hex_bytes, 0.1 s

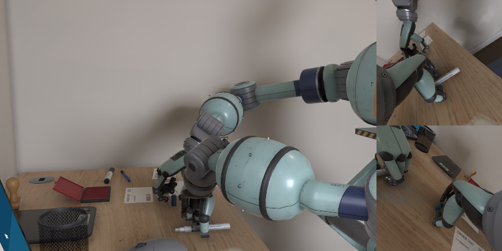R -38 332 903, -4 100 -3, -90 -5 -42, 15, tips 17 26 106, 17 68 108, 6 44 74, -10 40 66. L 27 345 754, 0 100 1, 18 1 -98, 15, tips 17 -26 106, 17 -68 107, 6 -44 74, -10 -40 66. Camera 340, 0 15 99, 100 0 0

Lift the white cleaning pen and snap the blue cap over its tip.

800800800800800800DA18068148008067E4801800800800800800800800800800800800800D8D8067EC7FF80880F803800800800800800800
